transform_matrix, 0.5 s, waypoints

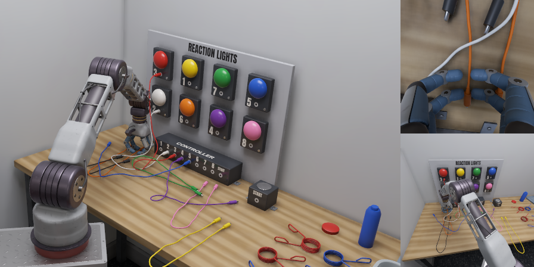R 927 -300 -3, 0 0 -100, 65 76 0, 11, tips 18 -14 130, 18 13 130, -18 14 130, -18 -13 130. Base. Camera -925 -73 893, 89 -24 -39, -23 -97 8
matrix: -0.763 0.646 0.003 0.927 0.646 0.763 -0.004 -0.300 -0.005 -0.002 -1.000 -0.003; gripper: 0.011; thumb: 0.018 -0.014 0.130; index: 0.018 0.013 0.130; middle: -0.018 0.014 0.130; ring: -0.018 -0.013 0.130
base: 0.000 0.000 0.000

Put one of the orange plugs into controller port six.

matrix: -0.763 0.646 0.003 0.926 0.646 0.763 -0.003 -0.299 -0.004 -0.001 -1.000 -0.005; gripper: 0.000; thumb: 0.018 -0.007 0.130; index: 0.018 0.005 0.130; middle: -0.018 0.015 0.130; ring: -0.018 -0.014 0.130
base: 0.000 0.000 -0.001
